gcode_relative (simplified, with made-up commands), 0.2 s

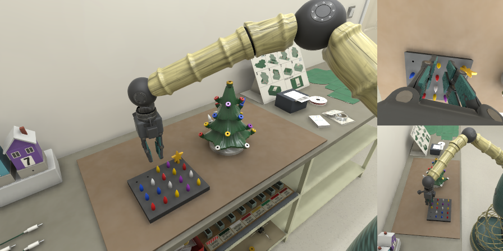R 733 224 966, 0 0 -100, -8 -100 0, 25. Base. Camera 126 377 1466, 76 -37 -54, -47 -88 -5

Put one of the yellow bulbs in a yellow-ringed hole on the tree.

G91 G1 X-0.7 Y-1.1 Z-25.3
